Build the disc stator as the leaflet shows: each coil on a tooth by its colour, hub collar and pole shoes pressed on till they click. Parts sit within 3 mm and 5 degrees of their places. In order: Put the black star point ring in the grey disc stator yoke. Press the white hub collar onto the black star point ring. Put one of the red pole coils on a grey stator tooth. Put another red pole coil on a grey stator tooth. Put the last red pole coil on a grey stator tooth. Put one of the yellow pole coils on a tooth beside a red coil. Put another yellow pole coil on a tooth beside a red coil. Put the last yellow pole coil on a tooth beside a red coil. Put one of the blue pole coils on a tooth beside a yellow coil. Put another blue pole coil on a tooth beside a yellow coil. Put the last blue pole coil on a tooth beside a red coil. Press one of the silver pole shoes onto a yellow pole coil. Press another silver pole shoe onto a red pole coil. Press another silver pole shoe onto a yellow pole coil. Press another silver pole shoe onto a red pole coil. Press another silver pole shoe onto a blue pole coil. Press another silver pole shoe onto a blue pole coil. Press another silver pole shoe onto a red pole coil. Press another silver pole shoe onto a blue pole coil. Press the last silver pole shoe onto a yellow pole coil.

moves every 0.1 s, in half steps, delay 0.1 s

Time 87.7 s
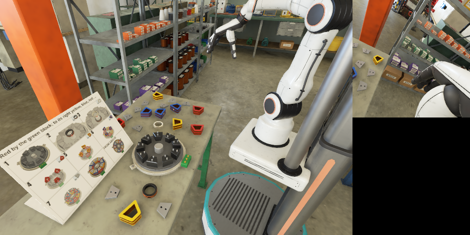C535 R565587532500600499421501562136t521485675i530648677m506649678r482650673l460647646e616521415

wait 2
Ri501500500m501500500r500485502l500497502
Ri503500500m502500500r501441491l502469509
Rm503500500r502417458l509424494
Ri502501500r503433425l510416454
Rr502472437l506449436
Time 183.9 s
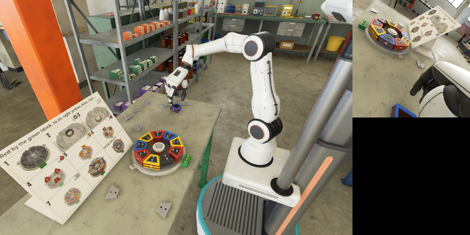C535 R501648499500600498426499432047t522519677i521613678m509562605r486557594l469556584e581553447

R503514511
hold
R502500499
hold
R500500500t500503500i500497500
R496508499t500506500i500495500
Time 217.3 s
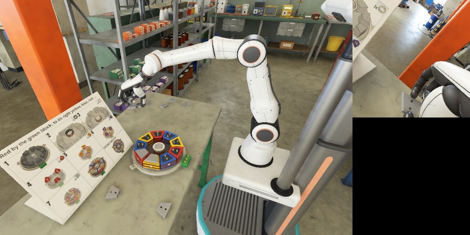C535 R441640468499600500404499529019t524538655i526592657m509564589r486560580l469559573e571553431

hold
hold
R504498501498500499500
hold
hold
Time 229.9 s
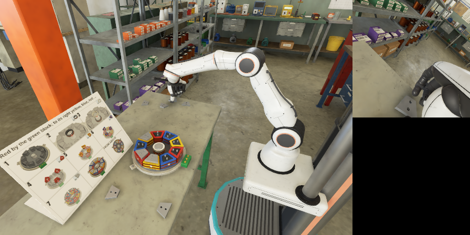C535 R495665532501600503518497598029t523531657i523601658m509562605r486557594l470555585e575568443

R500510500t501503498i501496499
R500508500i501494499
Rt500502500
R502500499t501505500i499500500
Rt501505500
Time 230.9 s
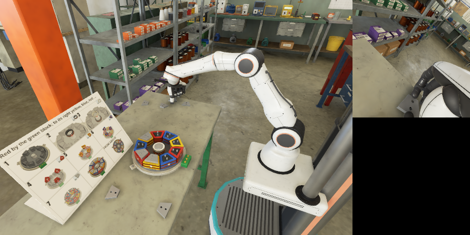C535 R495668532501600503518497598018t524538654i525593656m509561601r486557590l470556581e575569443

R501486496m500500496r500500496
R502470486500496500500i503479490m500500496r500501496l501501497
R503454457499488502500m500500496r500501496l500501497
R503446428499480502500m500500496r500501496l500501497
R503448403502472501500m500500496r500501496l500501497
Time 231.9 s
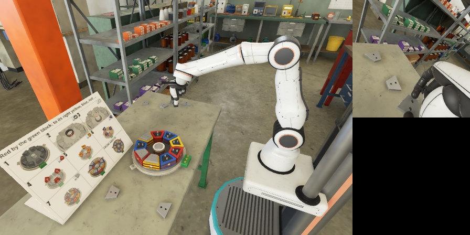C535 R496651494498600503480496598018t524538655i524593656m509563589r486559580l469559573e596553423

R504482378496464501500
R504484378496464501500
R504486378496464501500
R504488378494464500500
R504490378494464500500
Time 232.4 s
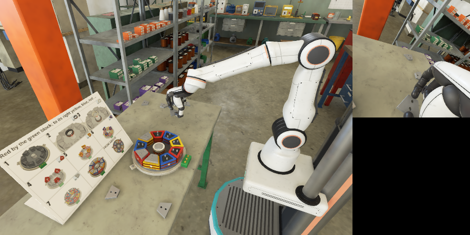C535 R497647460496600502448496585019t524538655i524593656m509564589r486560579l469559573e614548413

R504492378496464501500
R504494376496464501500
R504496378494464500500
R503500380494464500500
R501502379494464498500
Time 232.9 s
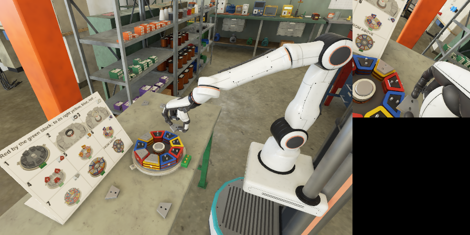C535 R498646426495600500422497563019t524538655i524593656m509564589r486560579l469559573e627548411

R503506388494466498500
R501510400494470500500
R502514432496480501500
R502516461496488501500
R501510484
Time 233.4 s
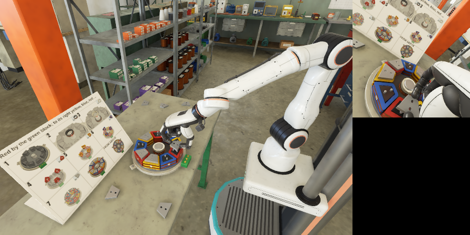C535 R499649401496600498409497541019t524538655i524593656m509564589r486560579l469559573e629548412

R499502496
hold
hold
hold
hold
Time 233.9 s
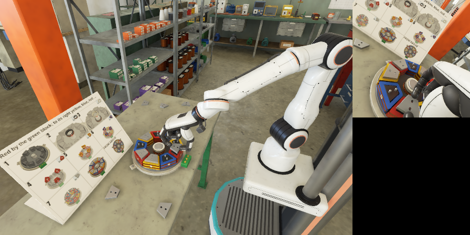C535 R499650400496600496408498540019t524538655i524593656m509564589r486560579l469559573e628548412

R501498502
hold
R501498502
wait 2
R497504503499498496500
R496508505500498494500
R499508504499500496500
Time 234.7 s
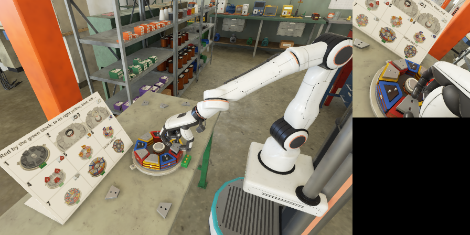C535 R498650400497600495408499540019t524538655i524593656m509564589r486560579l469559573e627548412

R501506502
R502510501
R502514501t501522490i504479491
R502520501
R501524502
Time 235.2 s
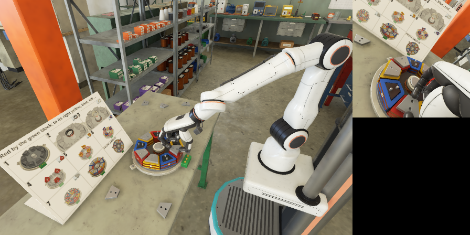C535 R498653400499600495408501540019t524538655i524593656m509564589r486560579l469559573e625548411

R502526501
R502530501t503523492
R502526501
R503518503
R504504501
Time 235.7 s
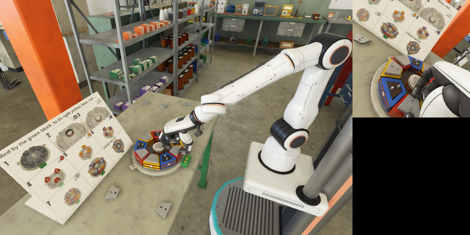C535 R498655400498600495408500539020t523537653i525592655m509564589r486560579l469559573e624547411

R504490501
R501490502
hold
Ri503479489
hold
Rt502517493i503484492
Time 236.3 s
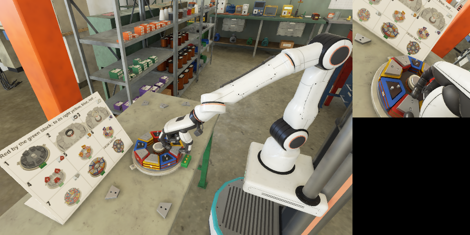C535 R498654400499600495408501539019t523538655i524592656m509564589r486560579l469559573e624548411

R501492502t501506498i502494498
R501488502t500499500i501500500
R502476501t500499500i500501500
R501468496t499498500i499503500
R497458470t500496500i499505500m500499503r500499502l500499502
R490458438502500501500t499492505i498510504m500499508r501496504l500500504
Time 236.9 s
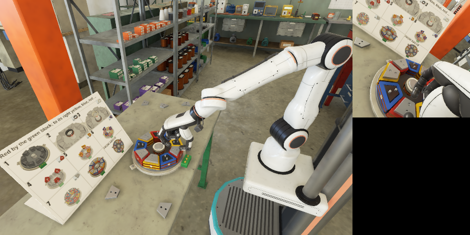C535 R498649399499600495408501540022t523536655i525594657m509564589r486560580l469559573e626548412

R484476407t496494505i498509506m500497510r500498508l501497507
R480502387502500499500t496496504i498506505m500499510r500499506l501499504
R479518378502502499500t498499502m500500508r500500504l501497505
R479526378502502501500m500501505r500500503l501498504
R479532383502500501500m500500503r500500503l501498504
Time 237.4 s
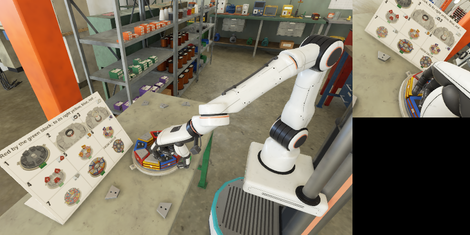C535 R492648368498600499409499541033t520529661i522605663m509562604r486557589l470555582e612548405

R481538385t502499500r500500503l501500503
R482542396500500500500r500500503
R485544412499500502500r500500503
R492538443499500502500
R496528474
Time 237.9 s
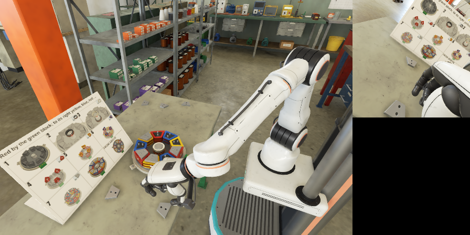C535 R488658343498600502409498542034t522528661i522605663m509561605r486557593l470555585e598553392

R499514491
hold
hold
hold
hold
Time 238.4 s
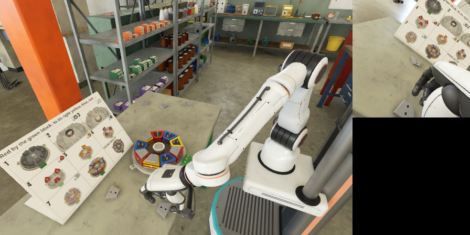C535 R487661340498600501409497541034t522528661i522605663m509561605r486557594l470555585e595555389

hold
R505518504t502505494i501495494
R509536505500498500500
R508534502t501504495i501496495
R504516501i500497499
R502506501t500501500i500495500
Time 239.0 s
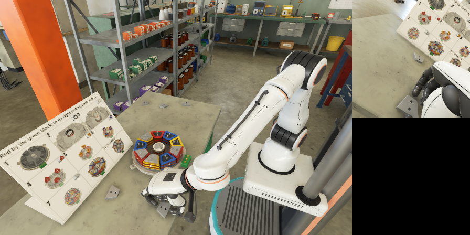C535 R488667341498600501409498541026t523533655i523599657m509561605r486557594l470555585e594555389

Rt501502500i501495500
R501502502t501503500i501495500
Rt501506500i500501500
Rt500502500
Rt501507498i501492497m500500498r500500498l500500498
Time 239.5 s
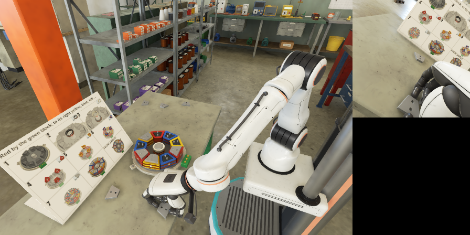C535 R488667341498600501409498541020t524537655i524596656m509561605r486557594l470555585e594555389

Rt501514495i503483493m500500496r500500496l500500496
Rt502521492i504478490m500500495r500500496l501500496
R502496501m500500495r500500496l501501496
R502484501i504479491m500500495r500500496l501501496
R502466507500502500500t502521492m500500496r500500496
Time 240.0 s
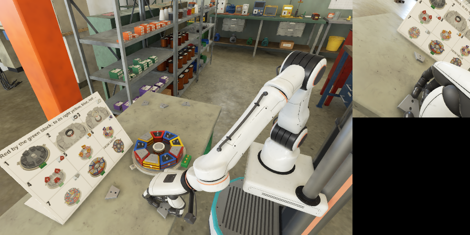C535 R488667341498600501409498541018t524538654i525593656m509562599r486557588l470556579e594555389

R502446534498512501500m500500496r500501496l500501497
R501434565498526501500m500500496r500501496l500501497
R503436593498536499500m500500496r499501496l500501497
R503446612496544499500m500501496r499501497l500501497
R502460622496548499500
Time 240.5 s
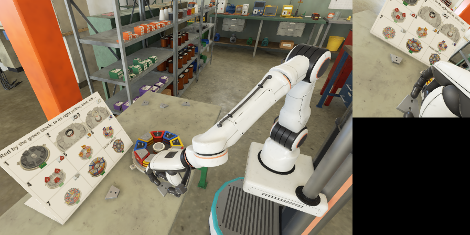C535 R489653356497600499420498559018t524538655i526593656m509562592r486558582l470558574e600552395

R504470625498550499500m500502498r500502498l500501499
R504482618500546500500
R503494606500542500500
R502508574500530500500r499502499
R502516540502516501500
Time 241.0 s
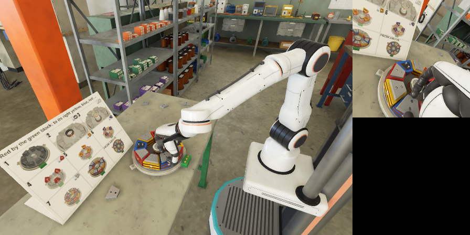C535 R489648387496600496451501587019t524538655i526593656m509564589r486560580l469559573e603550402

R502512515
hold
R501500502502502501500
hold
hold
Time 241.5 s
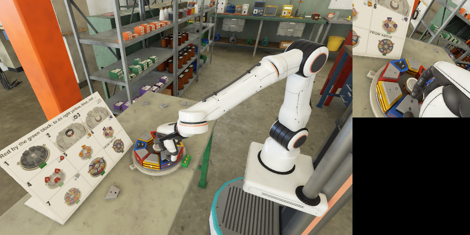C535 R489650390495600497455500589019t524538655i526593656m509564589r485561579l469559572e601551402

R504500501502504499500
R504504499505508497500
R502506499504506499500
R502506501
R501510502
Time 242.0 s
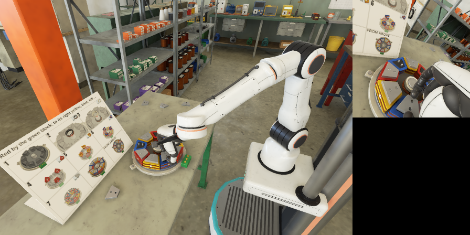C535 R489652390496600501459498591019t524538655i526593656m509564589r485561579l469559572e599551401

R502514501
R502518501
R502522501
R502526501
R502530501
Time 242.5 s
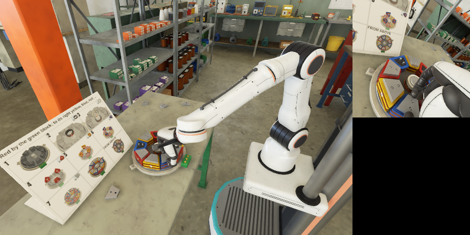C535 R489655390495600500459498591019t523538654i526593656m509564589r485561579l469559572e598552400

R504526501
R504518501
R504504501
R504490501
R504488501
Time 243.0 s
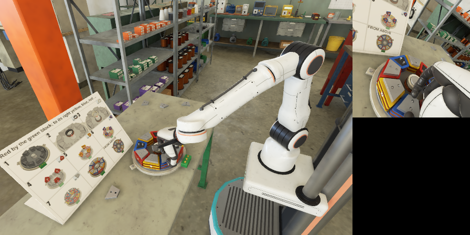C535 R489655390496600500459498591019t524538654i526593656m509564589r485561579l469559572e598552400

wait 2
Rt501511496i501489495
R502488501t500500499i500499500
R502476501t500499500i500501500
R497468497500498500500t500498500i500502500
R472464481500484500500t500497500i500504500m500500501r500500501l500500501
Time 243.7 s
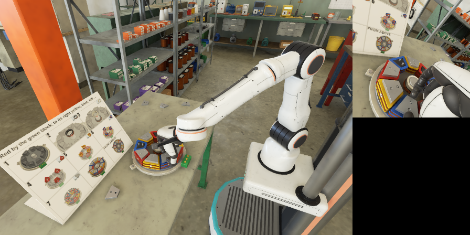C535 R489651390496600500458498591020t524538654i526593656m509564589r485561579l469559572e599551401

R443468462501468498500t499492503i498509501m500499507r500499502l501498505
R418484448501456498500t496493505i497510506m500497510r500497508l500498504
R405502440500448500500i497507506m500498511r500498505l501498508
R402514437500446500500t497498503m500500508r501496506
R404518437501446502500t499499502m500501505r501498505l501499506
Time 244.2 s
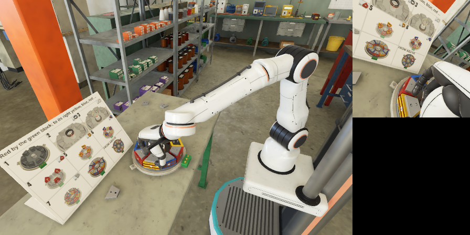C535 R472647378498600500432498573032t520529659i523605662m509561600r486558586l469557578e591554397

R404524437499446504500l501500503
R405530440499448504500t502500501m500500502r500500503l501500502
R414536446498454506500r499501502
R428540455496460505500t502500500r499501502
R454534471496474505500
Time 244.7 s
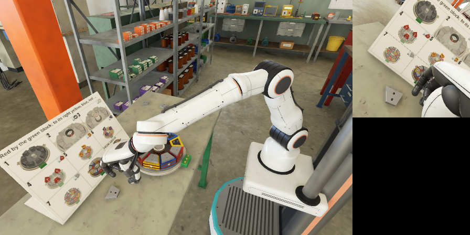C535 R446655361500600502405499532034t521529661i522605663m509562605r486556592l470556584e573565392

R477524487498488506500
R493512496r500500501
hold
R501500502498500501500
hold
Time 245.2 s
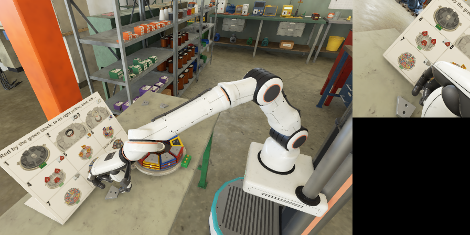C535 R439661357498600501402498520033t522529661i522605663m509562606r486557594l470556585e568570391

R502498501
hold
hold
R504496501
hold
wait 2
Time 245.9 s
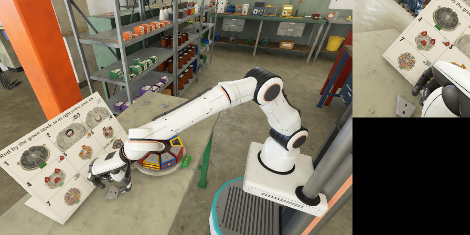C535 R439661357498600500402498520033t522529661i522605663m509562606r486557594l470556585e568569391

R505520497t501505493i501495493
R507538496499498502500
R507534498i501496495
R502514501t500501499i500496500
R502504501t501501500i501496500
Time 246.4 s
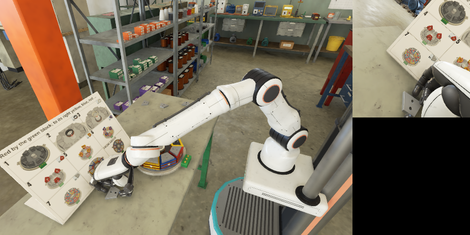C535 R440667356497600500402497519026t523534654i524599656m509562606r486557594l470556585e567570390

R502502501t501502500i501495500
Rt501504500i500499500
R502500501t501506500
Rt500502500
Rt500506498i501492497m500500498r500501498l500500499
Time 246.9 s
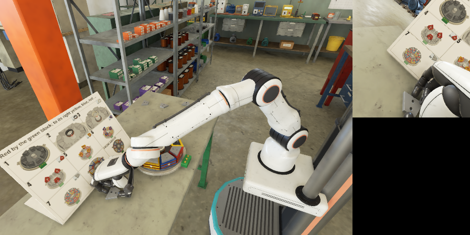C535 R440668356497600500402497519020t524537654i524596656m509562606r486557594l470556585e567570390

Rt501514495i503484493m500499495r500500496l500500496
Rt502520493i504478491r500500496l501500496
R504496501t502520493i504480491m500500495r500500496l501501496
R503486503t502521492i503479491m500500495r500500496l501501496
R504470507i503479491m500500496r500501496
R511444526t502522491m500500496r500501496l500501497
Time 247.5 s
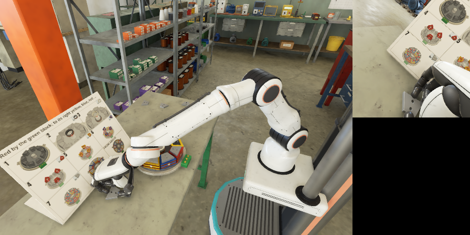C535 R440666356497600500402497519018t524538655i524593656m509561597r486557587l470557578e568569391

R519430548500498500500m500500496r500501496l500501497
R528430573498494499500m500500496r500501496l500501497
R535442592498492499500m500501496l500501497
R539454606496494499500r499502498
R541466611497494497500
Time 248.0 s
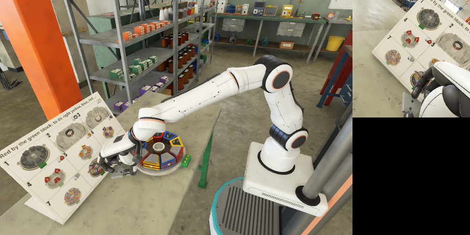C535 R445651371497600499401497515018t524538655i524593656m509562591r486558582l469559574e577561399

R541478611499492498500m500502498r499502498l500501499
R540486608499492498500
R538496602499494498500
R533506590499496498500
R524514560499498498500
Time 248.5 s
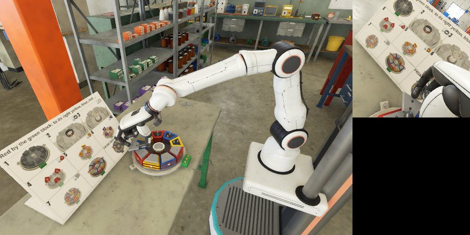C535 R456646401498600497400498509019t524538655i524593656m509564589r485560579l469560572e590554410

R513518531
R505510512500500500500
R503502503
hold
hold
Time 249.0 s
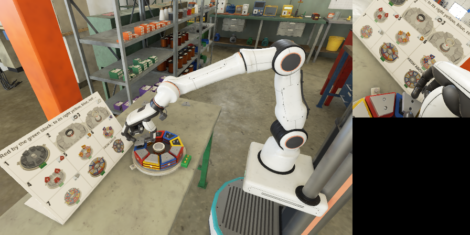C535 R459650409498600495400499507019t524538655i524593656m509564589r485560579l469560572e591553412

R502500499502498501500
R501504498
R501506498500498500500
R502506499
R504508501
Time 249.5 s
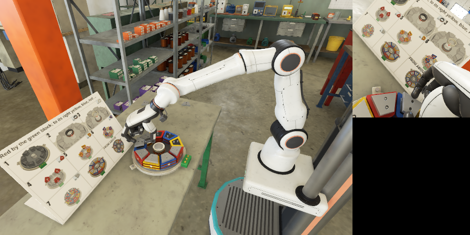C535 R458651409499600496400499506019t524538655i524593656m509564589r485560579l469560572e591553412

R504512501
R502518501
R502522501
R504524501
R504530501
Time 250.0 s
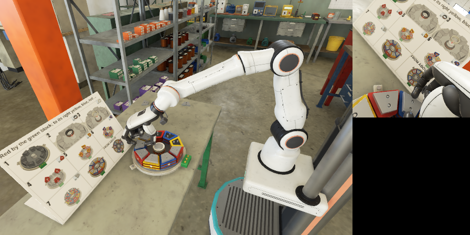C535 R458654409498600496400498506019t524538655i524593656m509564589r485560579l469560572e590554412

R504526501
R504520501
R504506501
R504492501
R504490501
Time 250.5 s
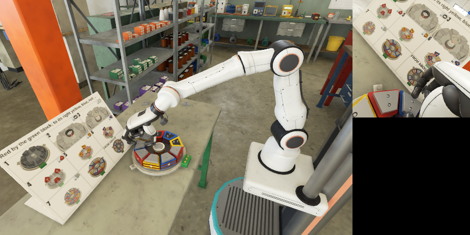C535 R458655409498600496400498506020t524537654i524593656m509564589r485560579l469560572e590554412

hold
hold
R502492501t501511496i502489495
R502488501t500500499i500499500
R502476501t500499500i500501500
R503466505t500498500i500502500
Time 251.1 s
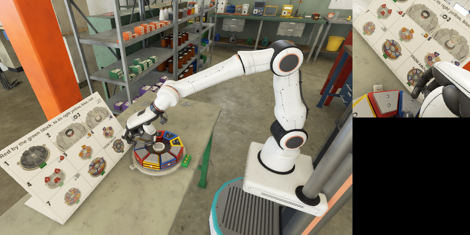C535 R458654409499600496400499506019t524538655i524593657m509564589r485560579l469560572e590554412

R501458530t500497500i500504500m500500501r500500501l500500501
R500456561501502498500t499492503i499509501m500499507r501497504l500500504
R497470593500504500500t498493505i498510506m500499508r500498509l501498505
R495488613500504500500t496495506m500500508r500499506l502496508
R494500622500504500500t497499503m500500508r500499504l501498505
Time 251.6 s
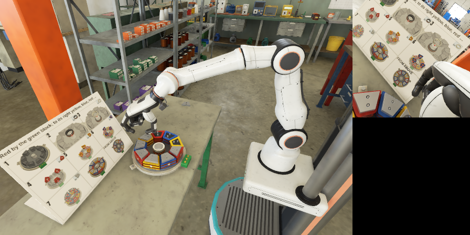C535 R458644421498600497400499507031t523530658i523602659m509563595r486558584l469559576e592553415

R494504622502506501500t498500502m500499507r500500503
R495508620m500499506r500500503l500500502
R495508620504504501500t502499500r500500503l500500502
R496510622504506501500r500500503
R495512620r500500503l501499502
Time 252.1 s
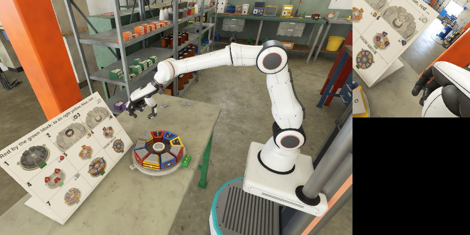C535 R455646457498600497401499512034t521529662i522605663m509562605r486557591l469557583e583558427

R495514620502504501500
R495516618502506501500
R495518618503506503500
R494520615503504503500
R494522615504504501500
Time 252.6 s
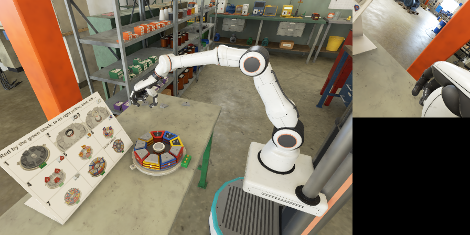C535 R453650487498600498401499515034t522528661i522605663m509562605r486557594l470556584e576566438

R494524615504506501500
R495528605
R495528591503504503500
R496526560
R499520531
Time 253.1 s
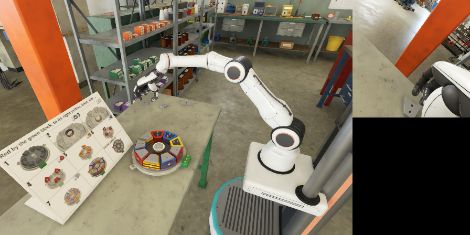C535 R451658517498600499402499519034t522528661i522605663m509562605r486557594l470556584e568582454

R499510510
R499502502502502501500
R501496498
hold
hold
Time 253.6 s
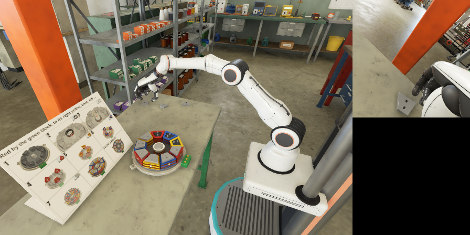C535 R451661522498600500402498520034t522528661i522605663m509562605r486557594l470556584e566585456

hold
R501500498
hold
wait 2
R494502494
R488506492
